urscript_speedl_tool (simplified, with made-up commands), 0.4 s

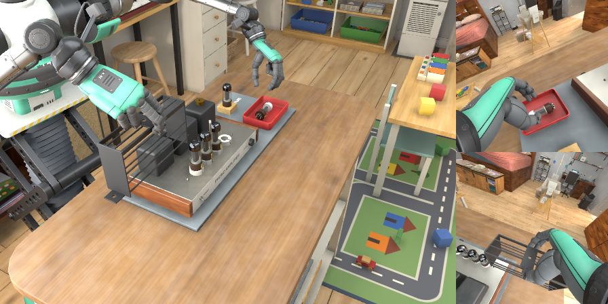R -162 427 667, 18 93 32, 87 0 -49, 50, tips 14 14 124, 24 79 125, 6 79 125, -10 43 56, -22 42 51. L 111 619 1173, -16 94 -29, -87 0 49, 34, tips 15 -22 124, 24 -71 125, 6 -71 126, -10 -40 63, -22 -41 56. Base. Camera 738, 0 60 80, 100 0 0

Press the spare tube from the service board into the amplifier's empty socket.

right: speedl(in_tool([0.000, 0.000, 0.000, 0.00, 0.00, 0.00]), a=5)
right: rq_move(161)
right: set_thumb([0.000, 0.000, 0.000])
right: set_index([0.000, 0.000, 0.000])
right: set_middle([0.000, 0.000, 0.000])
right: set_ring([0.000, 0.000, 0.000])
right: set_little([0.000, 0.000, 0.000])
left: speedl(in_tool([0.066, 0.188, -0.024, 0.00, -0.58, -0.01]), a=5)
left: rq_move(164)
left: set_thumb([0.000, 0.000, 0.000])
left: set_index([0.000, 0.000, 0.000])
left: set_middle([0.000, 0.000, 0.000])
left: set_ring([0.000, 0.000, 0.006])
left: set_little([0.000, 0.000, 0.000])
set_base([0.000, 0.000, 0.000])
